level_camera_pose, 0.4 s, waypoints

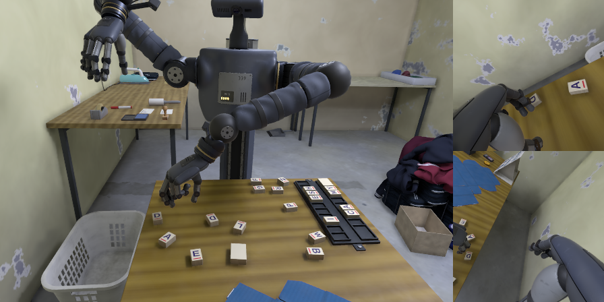R -284 98 749, 0 100 0, -14 0 -99, 96, tips 15 -12 123, 21 106 124, 4 106 125, -13 107 122, -28 104 102. L -103 406 651, 0 100 1, 96 -1 28, 43, tips 15 -18 124, 24 -75 125, 7 -75 125, -10 -40 66, -22 -39 60. Base. Camera 465, 1 38 93, 100 -3 0
R429525437500600500486500401096t500500500i500500500m500500500r500500500l500500500 L474602413500600501596499528043t500500500i500500500m500500500r500500500l500500500 B500500500

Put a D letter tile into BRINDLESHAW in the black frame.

L458606409500600500595500531042i500501500
